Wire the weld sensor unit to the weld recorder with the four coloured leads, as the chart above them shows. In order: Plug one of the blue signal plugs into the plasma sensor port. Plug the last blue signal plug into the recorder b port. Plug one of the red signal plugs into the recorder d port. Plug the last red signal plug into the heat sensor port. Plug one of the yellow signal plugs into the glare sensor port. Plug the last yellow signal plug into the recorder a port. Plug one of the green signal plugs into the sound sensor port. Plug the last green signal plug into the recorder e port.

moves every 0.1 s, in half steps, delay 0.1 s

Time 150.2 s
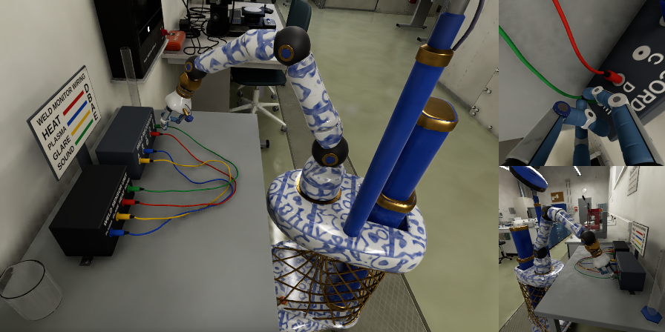C540 R436648477453588498412453496017t500528602i509504646m490504646e535562445

hold
Rt500500498
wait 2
R500500500
R496498499
R487496498
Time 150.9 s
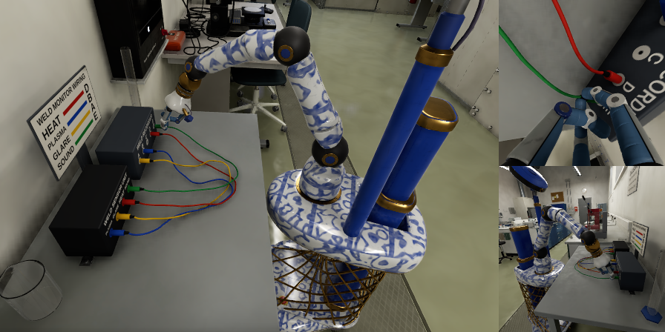C540 R435648477453588497412453496015t500528600i509502646m491502646e535562445

R479496498
R471498497
R465500496t500500502i489504496m511504496
R467502496i490509499m510509499
R471502495t500500499i488510498m512510498
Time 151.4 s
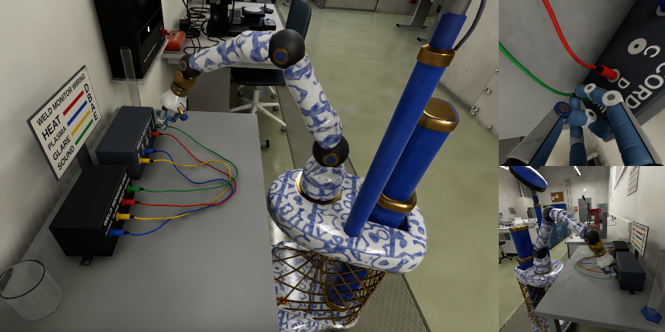C540 R431648478454589497411454496021t500528601i509490642m491490642e531564445

R475502495
hold
hold
hold
R495504497
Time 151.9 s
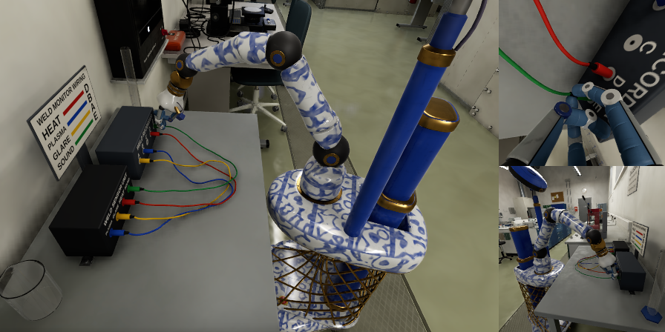C540 R429647477454589497411454496024t500528600i510487641m492487640e530565445

R507504497
R516504497
R520502498
R514502497t500500503i487504496m513505496
Rt500499500i487499494m513500494
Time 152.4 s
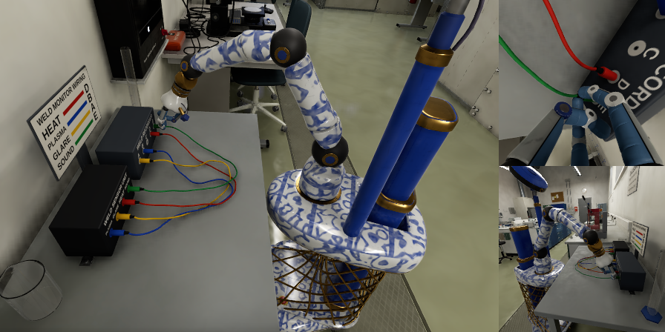C540 R433648477453588498412453496015t500528600i509499645m492498645e533563445

Rt500499499i486497493m514498493
Ri486496492
Rt500500499i507504500m494504500
Rm493504500
Rt500501501
Ri507504499m493504499
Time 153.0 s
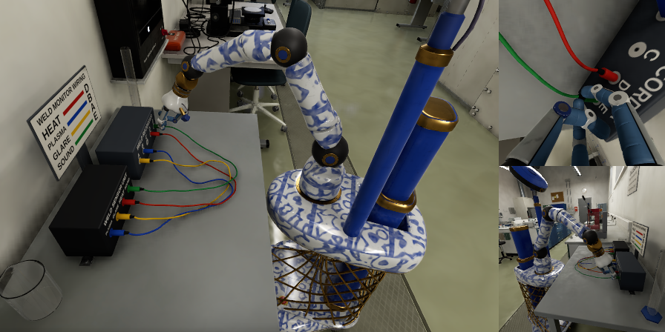C540 R433648477453588497412453496021t500528600i514502645m486502644e534563445

Rt500501502i508506500m493506500
Rt500500502i506507501m494507501
Ri503506502m497507502
Rt500499499i500504502m499504502
Rt500499497m500503501
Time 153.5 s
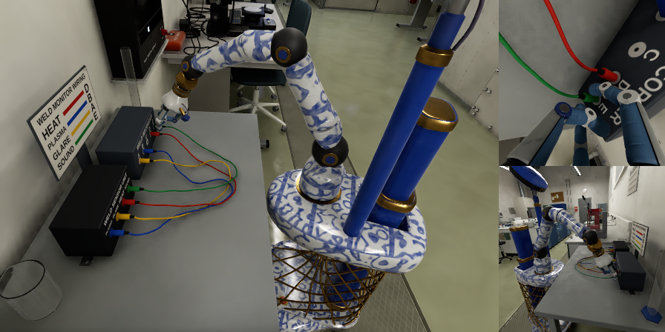C540 R433648477453588497412453496033t500528602i521509646m480509645e534563445

Rt500500498m500501501
Rt500500499i499501500
hold
Rt500500501
hold
Rt500501502
R502500502t500501502
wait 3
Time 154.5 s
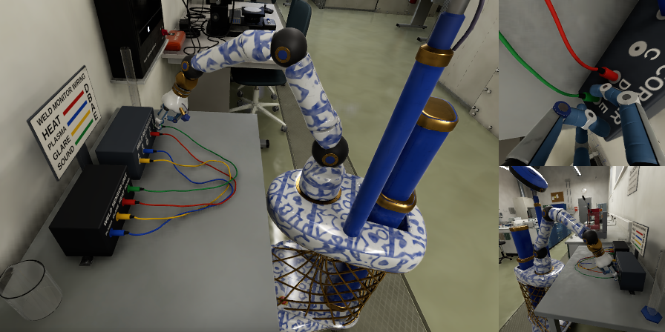C540 R433648477453588497412453496034t500529602i520512646m480511646e534563445

R504496499t500470536i499499500m502500500
R508490500t500451541i504502500m497502500
R518474501t500450535i509505500m492505500
R529460501t500458515i513508500m487508500
R536448499t500469505i516509500m484509500
R541442501t500473502i516509500m483510500
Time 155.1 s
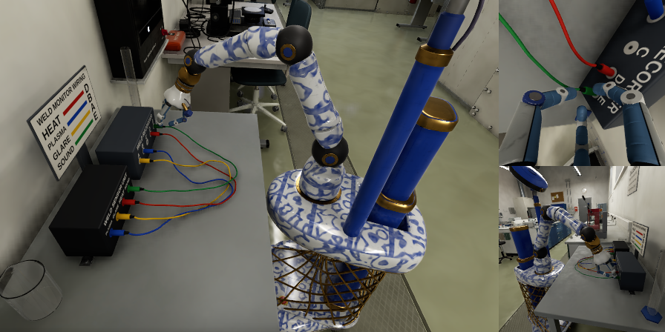C540 R437641478453588498412453496046t500473645i528517647m472516647e540559444

R545438502t500477501i517509500m483510500
R547436501t500482500i515508500m485509500
R549434499i510506500
R547434499t500495500
R543438502m498501500
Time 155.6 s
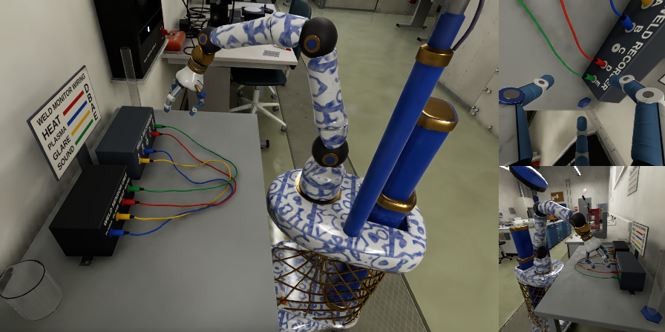C540 R449623478453588498412453496098t500443646i549528647m451529647e555553441

R539448503
R527466501
R514482499
R506494499
hold
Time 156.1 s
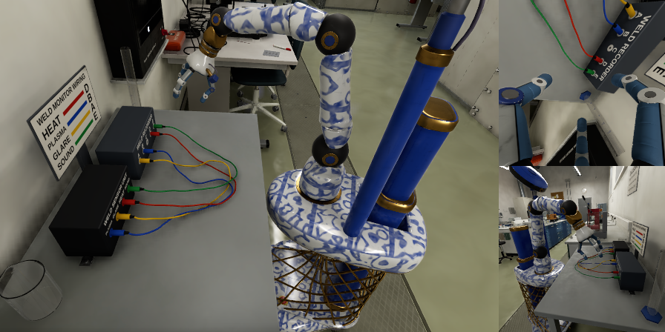C540 R456613478453588498412453496100t500442647i550529647m450529647e560552440

hold
hold
hold
hold
hold
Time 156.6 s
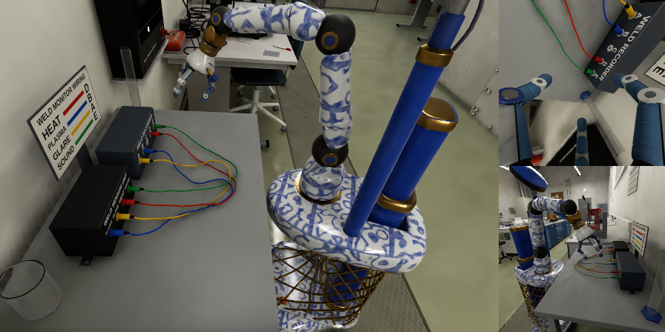C540 R456613478453588497412453496100t500442647i550529647m450529647e560552440

hold
R504500499
hold
hold
hold
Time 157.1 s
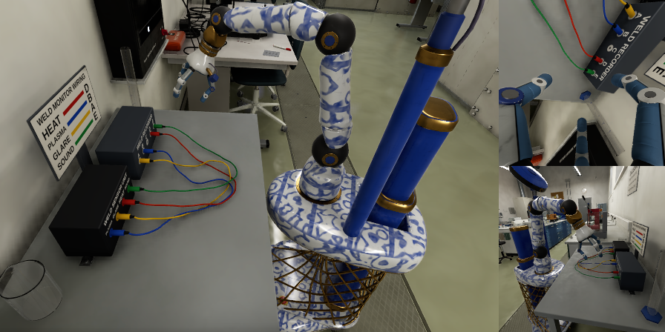C540 R456613478453588497412453496100t500442647i550529647m450529647e560552440

done
